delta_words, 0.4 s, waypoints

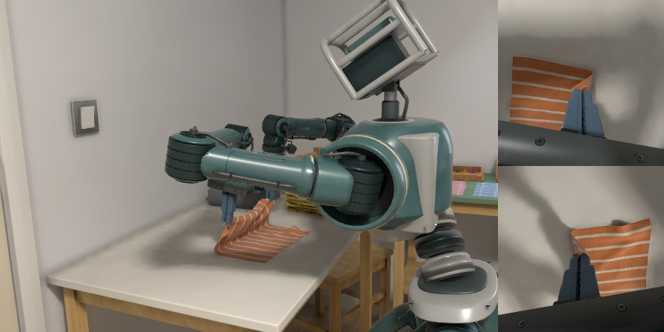R 51 354 1395, -9 99 5, 86 11 -49, 2. L -68 355 1190, -15 99 6, -86 -16 48, 2. Base. Camera 1237, -1 19 98, 100 4 0

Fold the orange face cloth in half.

R right 32 down 19 near 16 tipaway 1 ccw 1 tipleft 1 close 2 L right 32 down 19 near 16 tipaway 1 tipleft 2 close 2
